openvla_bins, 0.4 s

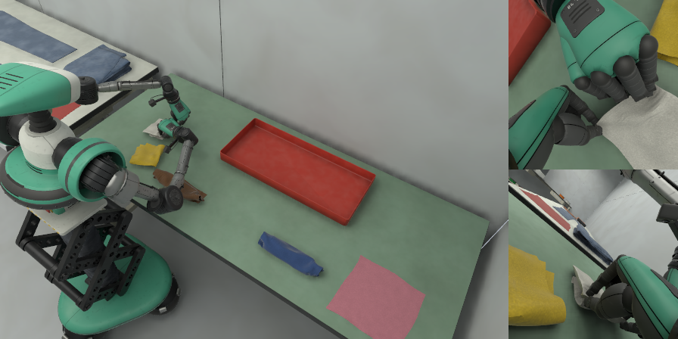R -423 -162 1770, -39 22 90, -64 -76 -9, 0, tips 14 38 125, 17 51 125, 6 45 63, -10 43 56, -22 42 51. L -366 -221 1826, -28 34 90, -72 -69 4, 0, tips 15 -41 125, 16 -55 126, 6 -45 63, -10 -43 56, -22 -42 51. Base. Camera 1274, 3 -65 -76

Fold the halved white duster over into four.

131 132 129 127 130 127 0 128 128 128 128 128 128 128 128 128 128 128 128 128 128 128 131 132 129 129 128 128 0 128 128 128 128 128 128 128 128 128 128 128 128 128 128 128 128 128 128
